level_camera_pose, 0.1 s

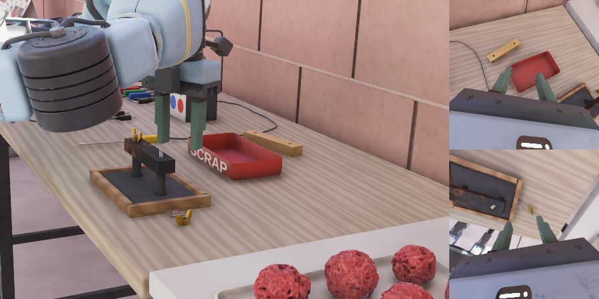R -56 285 1050, 0 100 0, 85 0 -52, 50. L -30 243 1415, 70 71 -10, -14 0 -99, 50. Base. Camera 415, 1 28 96, 100 -4 0
R486571512500600500585500448050 L493561604570571490486500401050 B500500500

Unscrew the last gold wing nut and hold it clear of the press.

R479571525500600500572500431050
